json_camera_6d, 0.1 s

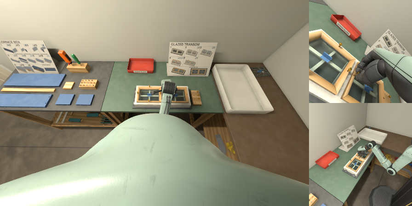R 86 -93 844, 10 44 89, 0 -90 44, 1, tips 19 46 149, 31 68 150, 8 65 150, -13 51 72. Base. Head 0 62. Camera 814, 0 -47 -88
{"arm": {"position": [0.086, -0.093, 0.844], "rotation": [-0.995, 0.041, 0.091, 0.003, -0.898, 0.441], "gripper": 0.001, "thumb": [0.019, 0.046, 0.149], "index": [0.031, 0.068, 0.150], "middle": [0.008, 0.065, 0.150], "ring": [-0.013, 0.051, 0.072]}, "base": [0.000, 0.000, 0.000], "head": [0.001, 1.081]}

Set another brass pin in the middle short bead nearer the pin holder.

{"arm": {"position": [0.086, -0.091, 0.848], "rotation": [-0.995, 0.041, 0.091, 0.003, -0.898, 0.440], "gripper": 0.000, "thumb": [0.020, 0.050, 0.148], "index": [0.030, 0.063, 0.148], "middle": [0.007, 0.065, 0.149], "ring": [-0.013, 0.050, 0.072]}, "base": [0.000, 0.000, 0.000], "head": [0.000, 1.081]}
